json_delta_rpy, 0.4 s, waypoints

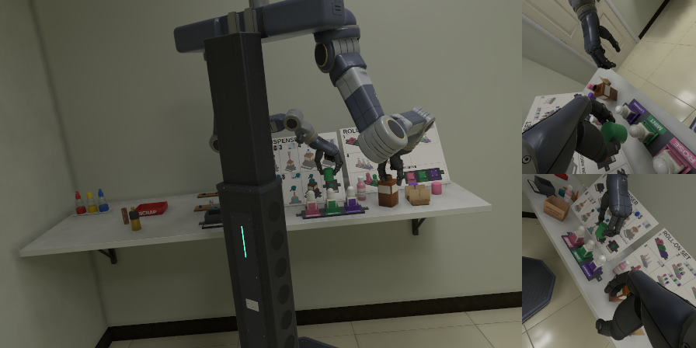R 304 -275 141, 0 0 -100, 49 87 0, 49, tips 15 15 124, 24 79 126, 7 79 125, -10 40 66, -22 39 59. L 310 -39 158, 18 10 -98, -43 90 2, 29, tips 15 -23 124, 24 -67 126, 6 -67 125, -10 -43 56, -22 -42 51. Base. Camera -987 -716 532, 77 59 -24, 58 -80 -12

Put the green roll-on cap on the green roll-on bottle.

{"right": {"position": {"x": 0.6, "y": 0.3, "z": -0.2}, "thumb": {"thumb_x": 0.1, "thumb_y": 0.1, "thumb_z": 0.0}, "index": {"index_x": 0.0, "index_y": -0.2, "index_z": 0.0}, "middle": {"middle_x": 0.0, "middle_y": 0.1, "middle_z": 0.0}, "ring": {"ring_x": 0.0, "ring_y": 0.0, "ring_z": -0.5}, "little": {"little_x": 0.2, "little_y": 0.0, "little_z": 0.0}}, "left": {"position": {"x": -10.3, "y": -9.0, "z": -15.6}, "rotation": {"roll": 0.2, "pitch": 0.2, "yaw": 2.1}, "grip": 0.15, "thumb": {"thumb_x": 2.0, "thumb_y": -22.8, "thumb_z": -5.8}, "index": {"index_x": -1.8, "index_y": 12.7, "index_z": -3.9}, "middle": {"middle_x": 0.7, "middle_y": 9.3, "middle_z": -2.7}, "ring": {"ring_x": -0.2, "ring_y": -0.3, "ring_z": -0.4}, "little": {"little_x": 0.7, "little_y": 0.9, "little_z": 0.5}}}
